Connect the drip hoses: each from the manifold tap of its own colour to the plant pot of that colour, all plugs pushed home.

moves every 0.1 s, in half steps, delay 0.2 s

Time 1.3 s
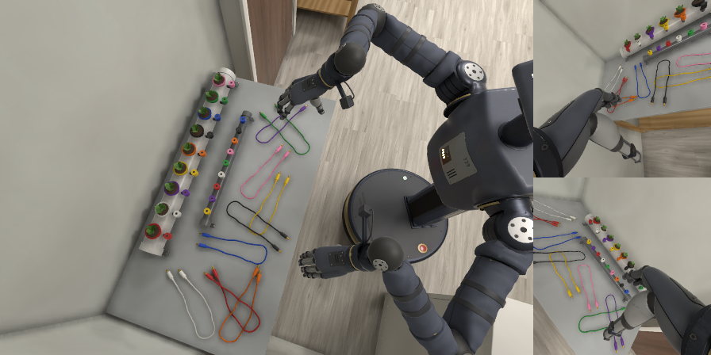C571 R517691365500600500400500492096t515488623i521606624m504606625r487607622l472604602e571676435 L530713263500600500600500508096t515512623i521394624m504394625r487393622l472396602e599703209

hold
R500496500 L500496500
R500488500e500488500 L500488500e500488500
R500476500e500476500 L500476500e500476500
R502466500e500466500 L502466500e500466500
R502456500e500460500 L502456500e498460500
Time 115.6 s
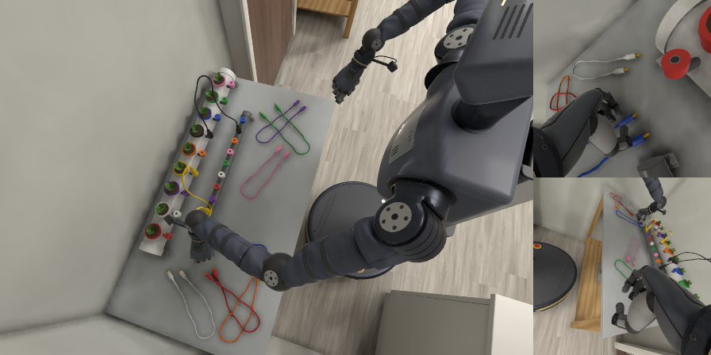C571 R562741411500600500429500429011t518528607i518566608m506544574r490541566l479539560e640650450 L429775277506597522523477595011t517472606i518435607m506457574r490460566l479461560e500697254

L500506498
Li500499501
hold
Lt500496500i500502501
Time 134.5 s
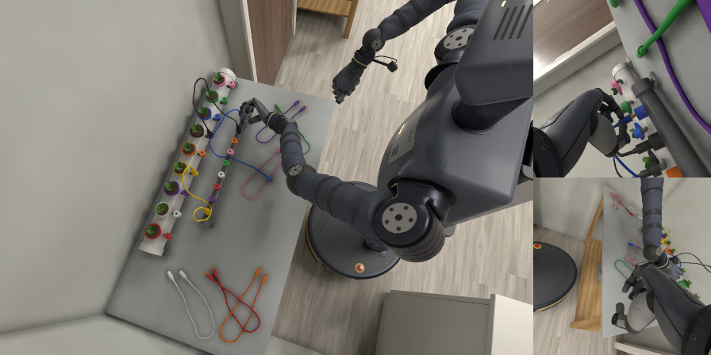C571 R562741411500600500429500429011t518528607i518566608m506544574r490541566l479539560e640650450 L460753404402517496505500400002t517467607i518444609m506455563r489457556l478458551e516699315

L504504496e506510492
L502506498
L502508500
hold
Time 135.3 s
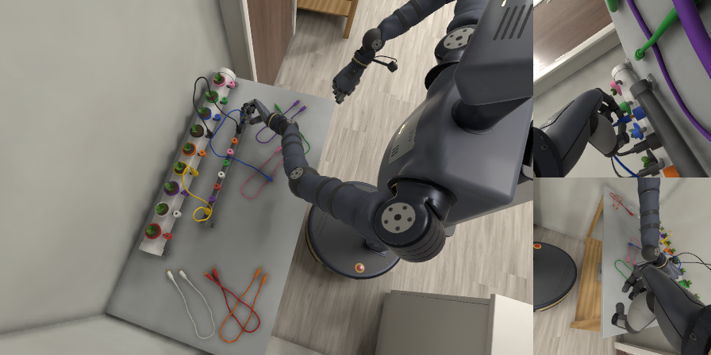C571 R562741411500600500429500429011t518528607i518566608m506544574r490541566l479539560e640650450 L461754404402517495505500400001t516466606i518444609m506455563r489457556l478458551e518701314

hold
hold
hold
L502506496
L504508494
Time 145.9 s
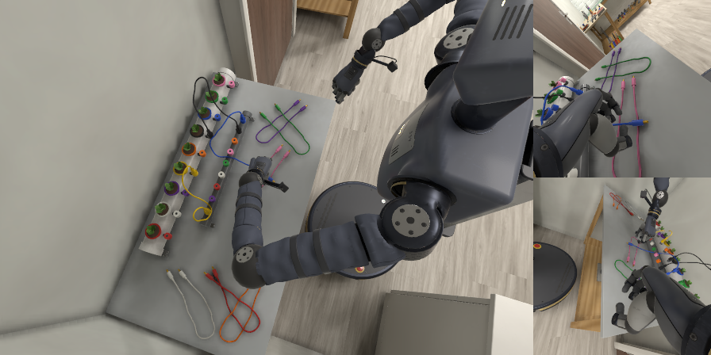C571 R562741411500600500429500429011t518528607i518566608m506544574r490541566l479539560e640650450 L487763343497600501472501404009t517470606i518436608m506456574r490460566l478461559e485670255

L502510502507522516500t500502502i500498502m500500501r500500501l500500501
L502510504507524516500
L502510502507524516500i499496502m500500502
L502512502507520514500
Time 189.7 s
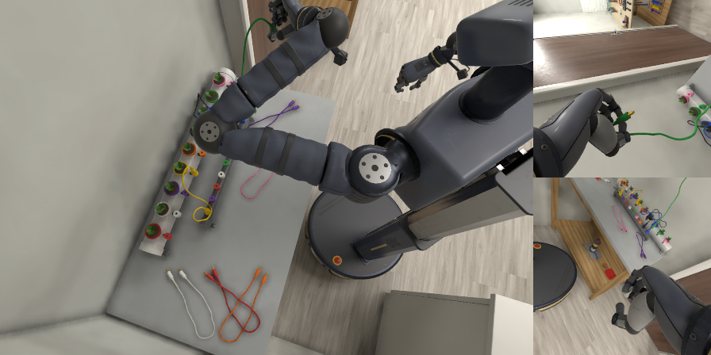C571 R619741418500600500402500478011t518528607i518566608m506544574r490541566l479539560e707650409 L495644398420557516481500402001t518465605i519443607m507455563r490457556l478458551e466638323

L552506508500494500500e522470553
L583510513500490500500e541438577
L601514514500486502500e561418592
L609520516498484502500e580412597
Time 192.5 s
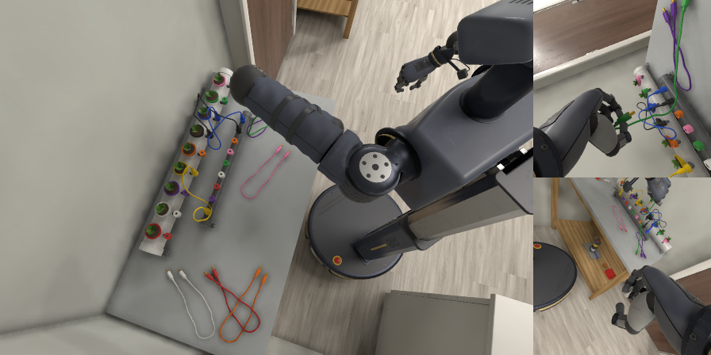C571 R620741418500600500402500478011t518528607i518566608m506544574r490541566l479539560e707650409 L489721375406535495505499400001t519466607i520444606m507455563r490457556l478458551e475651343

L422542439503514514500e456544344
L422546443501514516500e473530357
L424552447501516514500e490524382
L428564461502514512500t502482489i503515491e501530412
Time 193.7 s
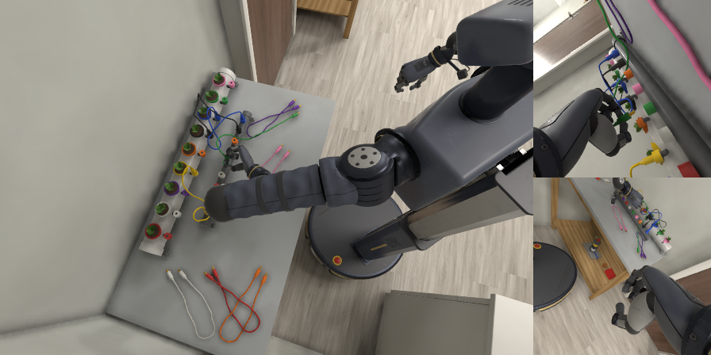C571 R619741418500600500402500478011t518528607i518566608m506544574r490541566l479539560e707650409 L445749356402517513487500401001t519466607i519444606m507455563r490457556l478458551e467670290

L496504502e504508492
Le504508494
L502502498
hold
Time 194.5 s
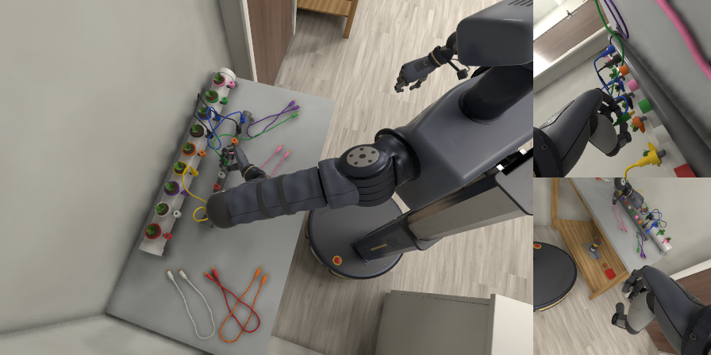C571 R619741418500600500402500478011t518528607i518566608m506544574r490541566l479539560e707650409 L443750356402518513487500401001t519466607i519444606m507455563r490457556l478458551e467671288

L498518500
L498512500
L502506500
L504504500
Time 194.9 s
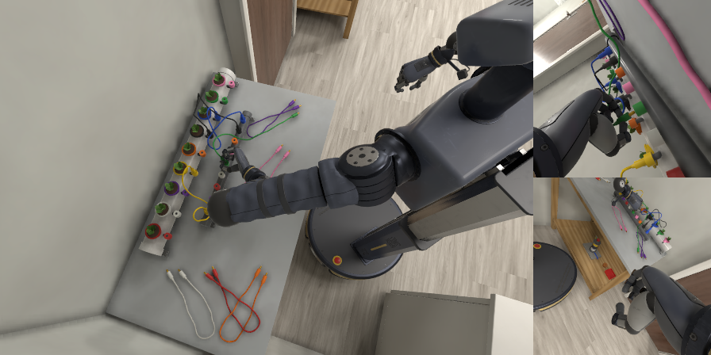C571 R619741418500600500402500478011t518528607i518566608m506544574r490541566l479539560e707650409 L443753356402517513487500401001t518465606i519444607m507455563r490457556l478458551e468673290

L504504498
L502504496
L504504496
L506506496
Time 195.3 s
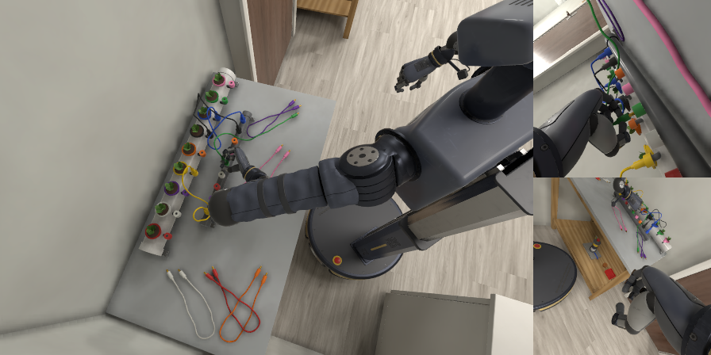C571 R620741418500600500402500478011t518528607i518566608m506544574r490541566l479539560e707650409 L443753356402517513487500401001t518465606i519443607m507455563r490457556l478458551e468674290

hold
L502504496
L500506498
L498508502
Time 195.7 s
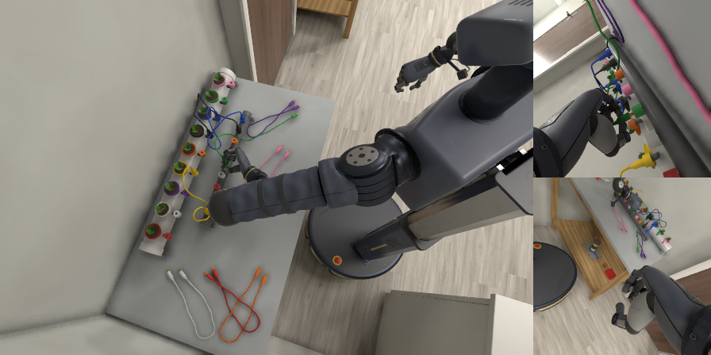C571 R620741418500600500402500478011t518528607i518566608m506544574r490541566l479539560e707650409 L444753356402517513487500401001t518465606i519443607m507455563r490457556l478458551e468674290

hold
hold
L500506498
hold
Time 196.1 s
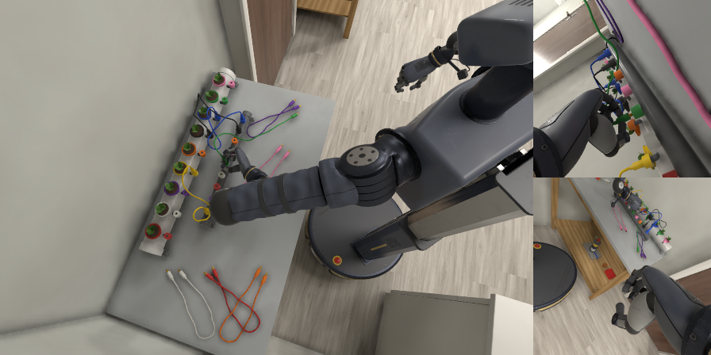C571 R620741418500600500402500478011t518528607i518566608m506544574r490541566l479539560e707650409 L444754356402517513487500401001t517465606i519443608m507455563r490457556l478458551e468674291

hold
hold
L504508494
L504512492
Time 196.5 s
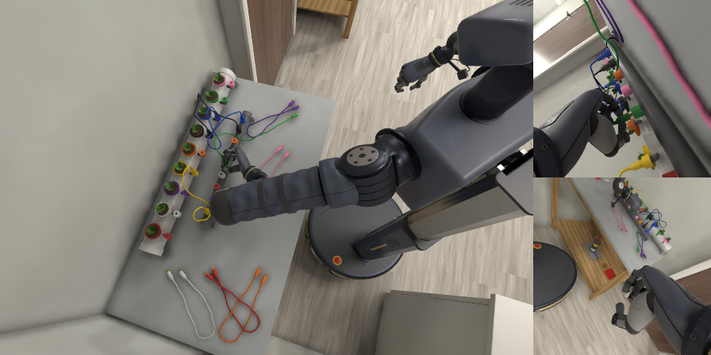C571 R620741418500600500402500478011t518528607i518566608m506544574r490541566l479539560e707650409 L444754356402517513487500401001t517465605i519443608m507455563r490457556l478458551e468675291

L502514494
L496512496
L498512496t504484490i504517489
L502510496
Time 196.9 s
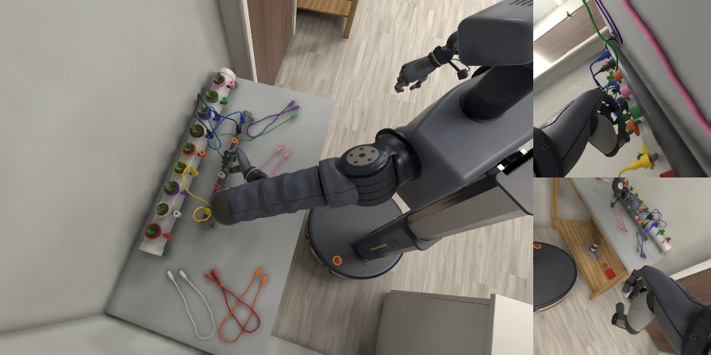C571 R620741418500600500402500478011t518528607i518566608m506544574r490541566l479539560e707650409 L444755356402517513487501401000t517464605i518443608m507455563r490457556l478458551e468675291

L502510494
hold
hold
hold
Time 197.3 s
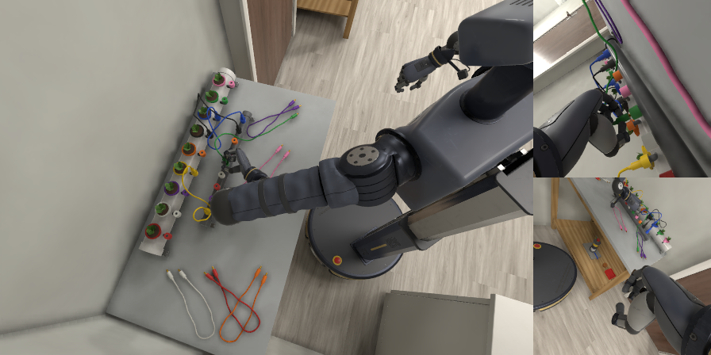C571 R620741418500600500402500478011t518528607i518566608m506544574r490541566l479539560e707650409 L444755356402517513487501401001t517465605i518443608m507455563r490457556l478458551e468675291

L500506496t502491496i502509495
L500502496t499500500i500501500
L500500496t500501500i500499500
L500496496t500503500i500498500
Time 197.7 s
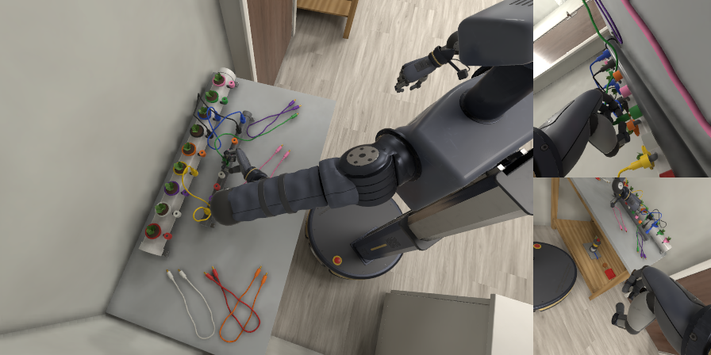C571 R620741418500600500402500478011t518528607i518566608m506544574r490541566l479539560e707650409 L444755356402518513487500401001t517465606i518442608m507455563r490457556l478458551e468675291

L502482500t500504500i500498499
L504472504
L504478504t500502500
L502490502t500499500i499498500m500501505r500502504l500502503
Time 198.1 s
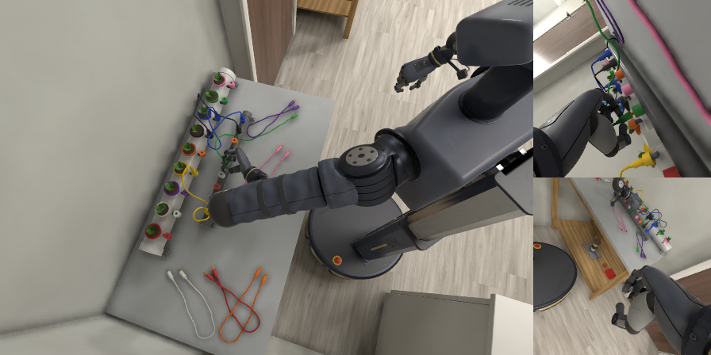C571 R619741418500600500402500478011t518528607i518566608m506544574r490541566l479539560e707650409 L445752356402518513487500401007t517469606i518439608m507455563r490457556l478458551e468673289

Li500498500m500501506l500501503
Lt500496500i500504500m500501511r500503510l501503509
Lt501495500
Ll501501505
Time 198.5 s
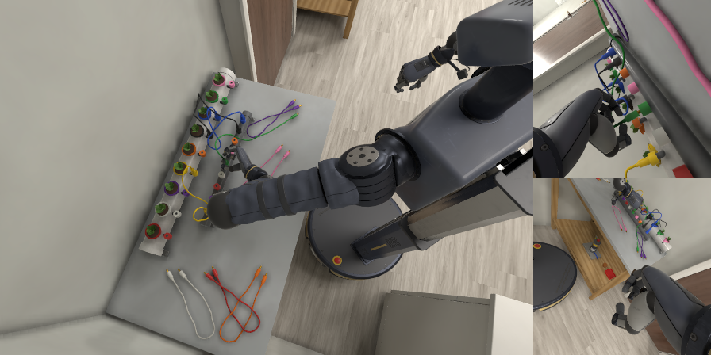C571 R619741418500600500402500478011t518528607i518566608m506544574r490541566l479539560e707650409 L445750356402518513487500401005t517468606i518438608m507457570r490459561l478460555e468672288

Lt500497500i500505500
Li501505500
Lt500498500i501505500
Lt501499499i501503498
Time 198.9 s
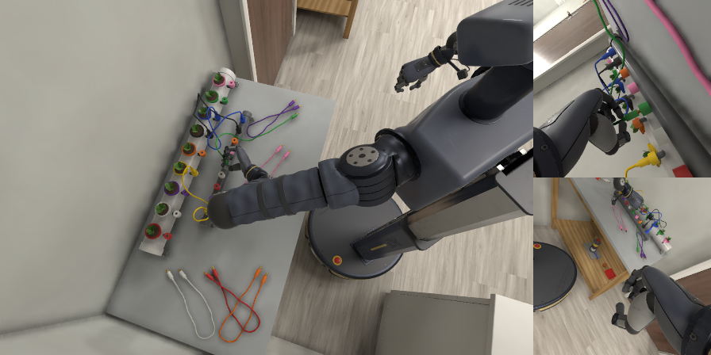C571 R619741418500600500402500478011t518528607i518566608m506544574r490541566l479539560e707650409 L445750356402518513487500401000t517464606i519445608m507457574r490460566l479461560e468672288

Lt501491494i502510493m500500497r500500498l500500498
Lt502483489i503516488r500500497
Lt503482489i504518488m500500497r500500497l501500497
L500502500m500500497r500500497
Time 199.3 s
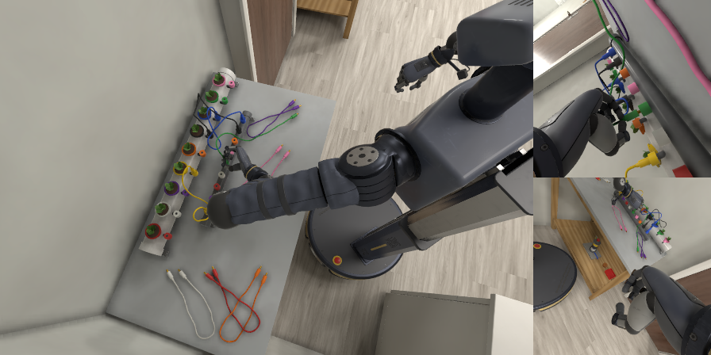C571 R619741418500600500402500478011t518528607i518566608m506544574r490541566l479539560e707650409 L445750356402518513487500401000t518463605i519447607m507457572r490460565l479461558e468672288

L500510498t502483490m500500497r500500497l501499497
L498516496m500500497r500500497
L500518494m500500497r500500497l500500498
Lt504482489m500500497r500499497l500500498
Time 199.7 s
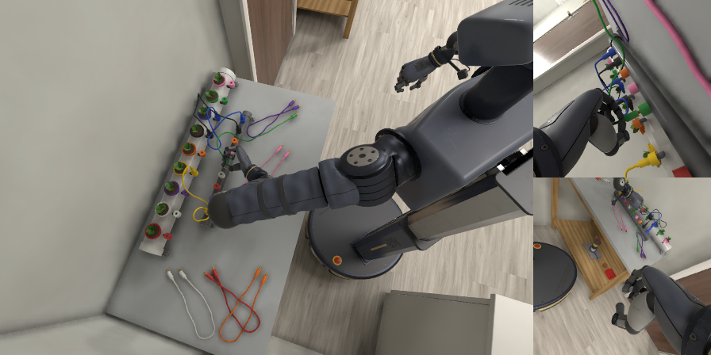C571 R620741418500600500402500478011t518528607i518566608m506544574r490541566l479539560e707650409 L445751356402517513487501401000t517462605i519447607m507456569r490460561l479460555e468673289

Lt504482489m500500497l500500498
hold
Lm500500497r500499498l500499498
hold
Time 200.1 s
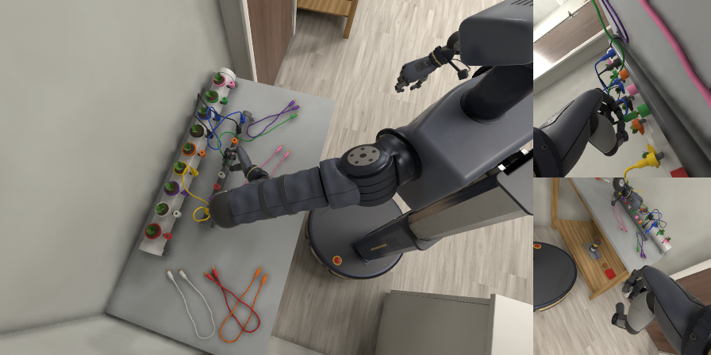C571 R620741418500600500402500478011t518528607i518566608m506544574r490541566l479539560e707650409 L445751356402517513487501401000t515462605i519447607m507456565r490459558l479460553e468673289

L496514494
L494518492m500499499r499499499l500499499
L496524490
L498528488
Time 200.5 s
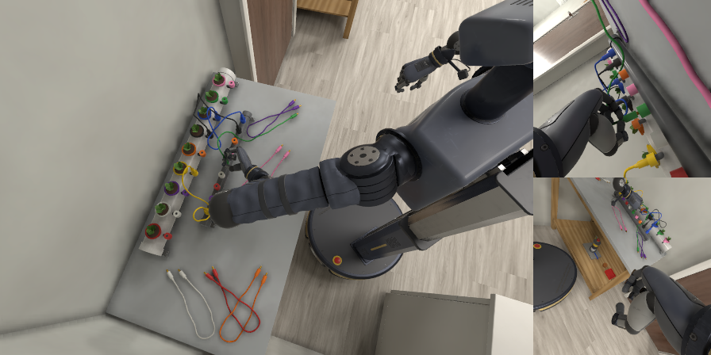C571 R620741418500600500402500478011t518528607i518566608m506544574r490541566l479539560e707650409 L445751356402517513487501401000t515462605i519447607m507456563r490458556l478459551e468673289

L500532488
L496528492
L494528492
hold
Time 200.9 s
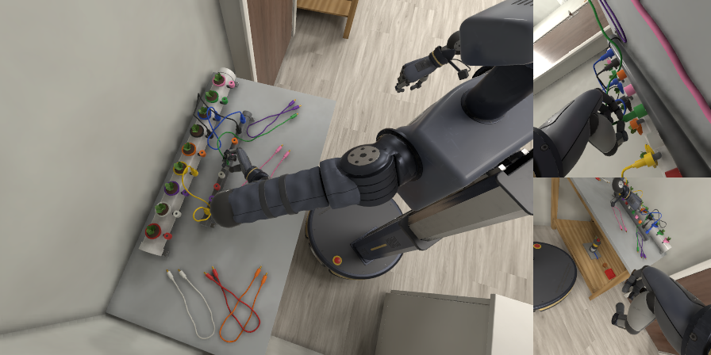C571 R620741418500600501402500478011t518528607i518566608m506544574r490541566l479539560e707650409 L445753356402516513487502401000t515462605i519447607m507455563r490458556l478458551e468675290

L496530490
hold
hold
hold
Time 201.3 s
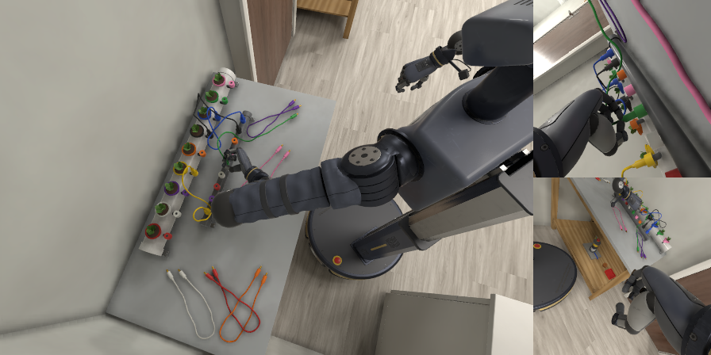C571 R620741418500600501402500478011t518528607i518566608m506544574r490541566l479539560e707650409 L445753356402516513487502401000t515462605i519447607m507455563r490458556l478458551e469675290

L498514494
L500500498r500499500
L500498498t504488493i502512492m500500503r500500501l500501501
L500500498t503498499i500500498m499501506r500501506l501502506
L500500498t503505501i499492500m500503508l501502505
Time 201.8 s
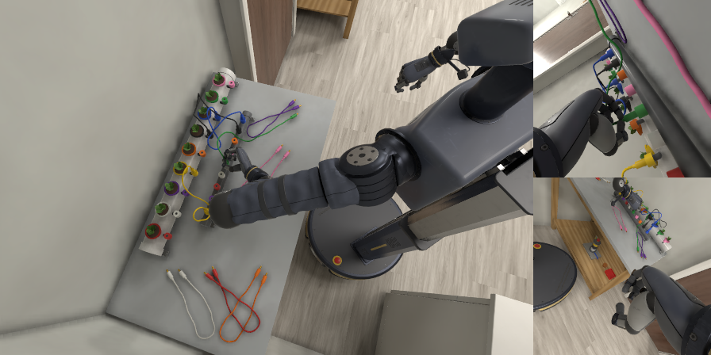C571 R619741418500600500402500478011t518528607i518566608m506544574r490541566l479539560e707650409 L445752356403518513487501401000t515462606i519447607m507455563r490458556l478459551e468674288

Lt502506501i499491501m500501508r500501504
Lt501507501i498491501r500502504l500500502
Lt500503500i499496500m499499503l500500502
Li499500500r500501503
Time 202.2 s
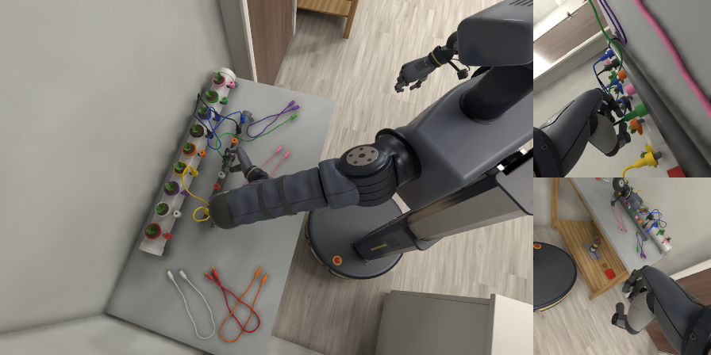C571 R619741418500600500402500478011t518528607i518566608m506544574r490541566l479539560e707650409 L445752356402518513487500401005t518468607i518438608m507457573r490460562l479461556e468674288

L504498500l500500502
L522488497i500501500r500499501
L540476494500498498500r500499501e498490496
L548458492500492488500l501500501e493474486
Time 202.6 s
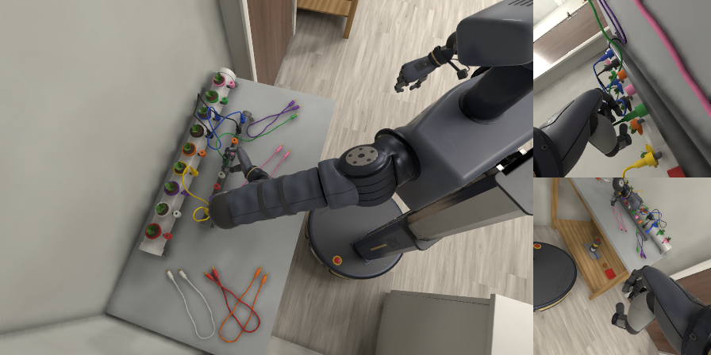C571 R619741418500600500402500478011t518528607i518566608m506544574r490541566l479539560e707650409 L447751356402518513487500401006t518469606i518437608m506457574r490460565l478461559e468673288

L548442494499486478500t500503500i500497500
L544432498497482472500
L540432502499480472500
L545444514501480470500
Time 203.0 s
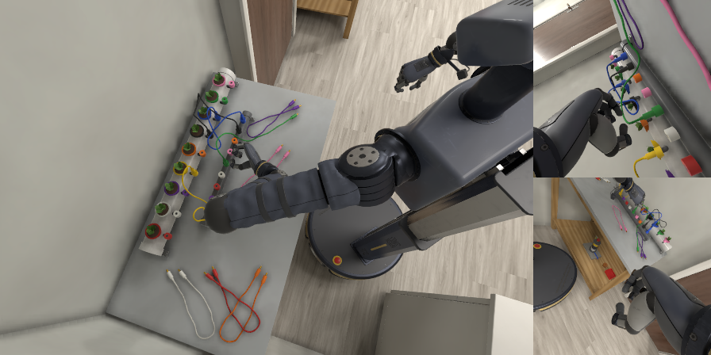C571 R619741418500600500402500478011t518528607i518566608m506544574r490541566l479539560e707650409 L457740354405531504496500400009t518471606i518435608m506457574r490460566l479461559e467667283

L549460528501480470500
L552480544501480470500
L552496552503480470500e495518570
L550510556505480470500e499524576
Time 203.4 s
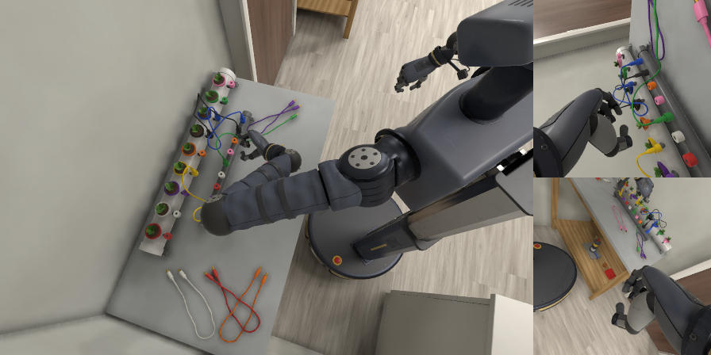C571 R619741418500600501402500478011t518528607i518566608m506544574r490541566l479539560e707650409 L467732359415551491511500401011t518471606i518434608m506457574r490460566l479461559e466665286

L548516558505480472500e501524574
L546520556507480472500e507526570
L546518556509482472500
L548518556509482470500
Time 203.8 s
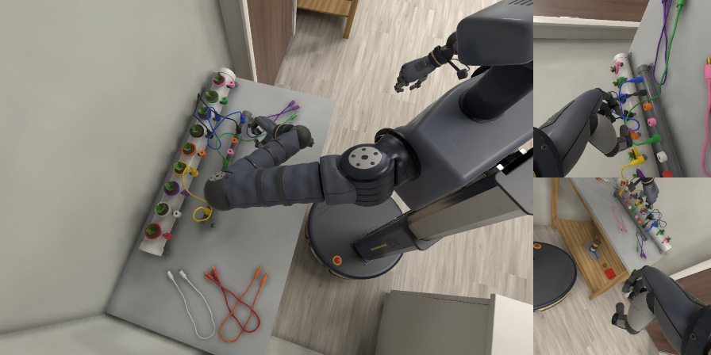C571 R619741418500600501402500478011t518528607i518566608m506544574r490541566l479539560e707650409 L478736371430569482525500403011t518471606i518434608m506457574r490460566l479461559e466670302

L548518556509480470500
L546520556511480472500
L546520556513482473500e520526547
L546518556513482473500e520522545
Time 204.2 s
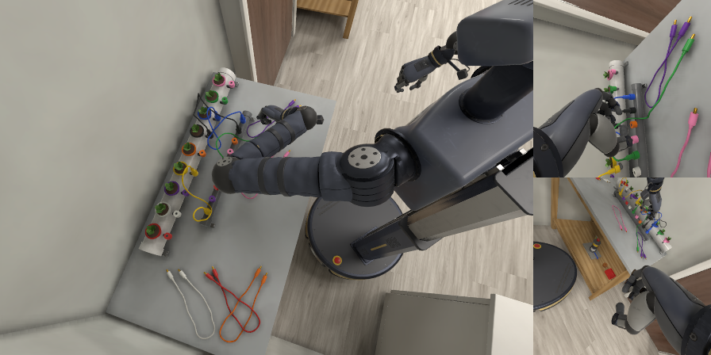C571 R619741418500600500402500478011t518528607i518566608m506544574r490541566l479539560e707650409 L489740383449583478539500408011t518471606i518434608m506457574r490460566l479461559e470677314

L548518556515480473500e522526541
L548520554515480473500e525528537
L546520554517480473500
L546518556517482473500
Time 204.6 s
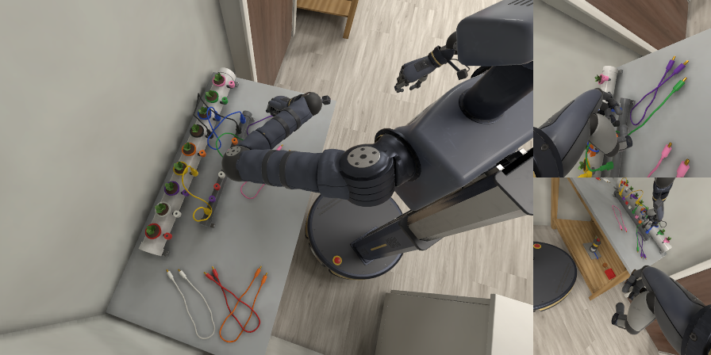C571 R619741418500600500402500478011t518528607i518566608m506544574r490541566l479539560e707650409 L500745395470594482552500415011t518471606i518434608m506457574r490460566l479461559e475682323

L546522554517482475500
L544532550519480477500
L538542545519480477500
L527548531517486481500e524530507
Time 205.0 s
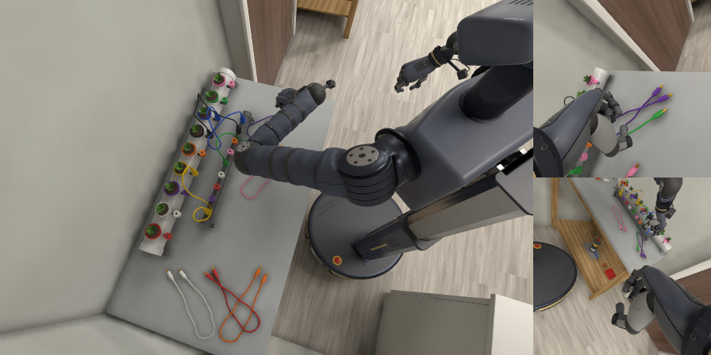C571 R619741418500600500402500478011t518528607i518566608m506544574r490541566l479539560e707650409 L511750407490599491564500423011t518471606i518434608m506457574r490460566l479461559e482690329

L517548517514490489500
L508540506
L502526502502498498500
L500514502
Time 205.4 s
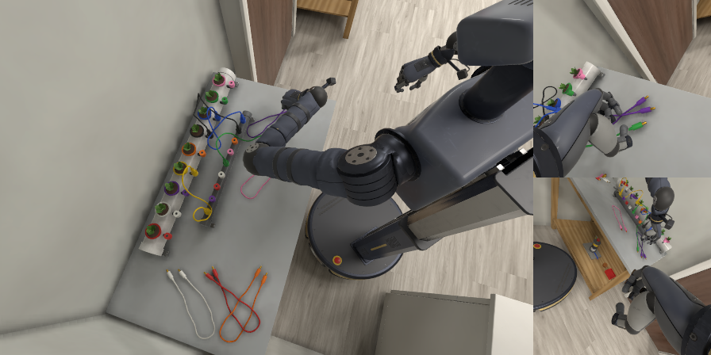C571 R619741418500600500402500478011t518528607i518566608m506544574r490541566l479539560e707650409 L516760412499600500570500428011t518471606i518434608m506457574r490460566l479461559e486695330

hold
L500502500
hold
hold
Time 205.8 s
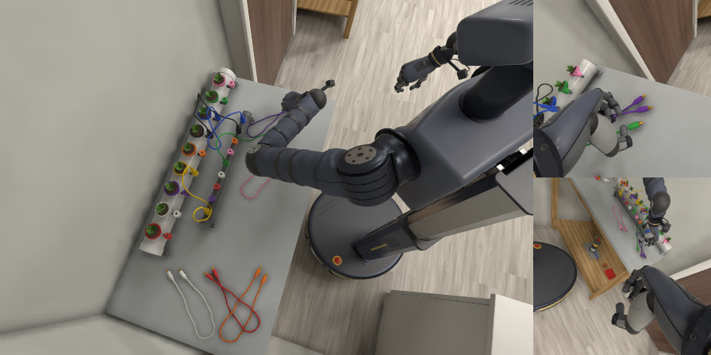C571 R619741418500600500402500478011t518528607i518566608m506544574r490541566l479539560e707650409 L516762412500600500570500428011t518471606i518434608m506457574r490460566l479461559e487696330

L500498500
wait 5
L496508498494506508500
L492518494487510515500
L490524492483512519500
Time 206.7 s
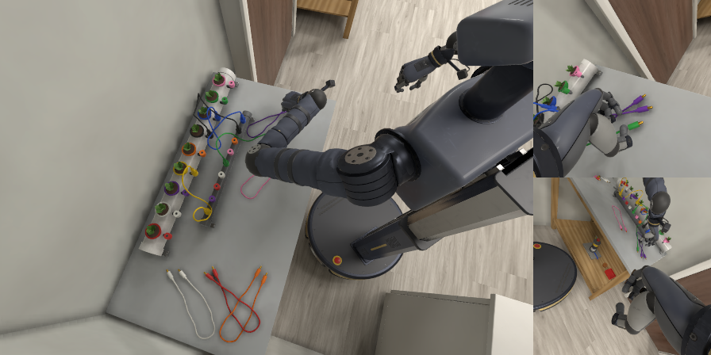C571 R619741418500600500402500478011t518528607i518566608m506544574r490541566l479539560e707650409 L516762412499600499570500428011t518471606i518434608m506457574r490460566l479461559e487696330

L490526492485510519500
L494534496490506510500
L498540498496502504500e512508508
L500538498
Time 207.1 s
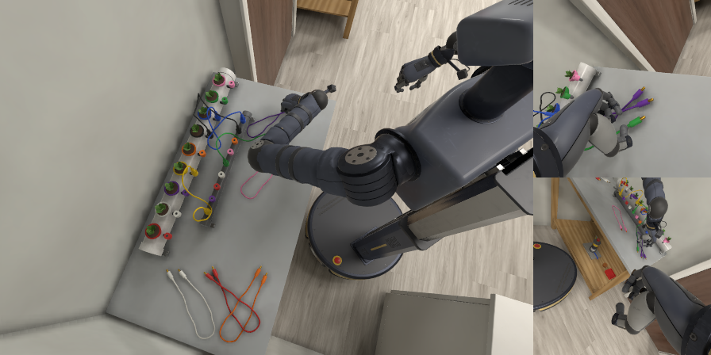C571 R619741418500600500402500478011t518528607i518566608m506544574r490541566l479539560e707650409 L513767411486598489564500423011t518471606i518434608m506457574r490460566l479461559e490697334

L500530500
L500520500
L500512500
L500506500
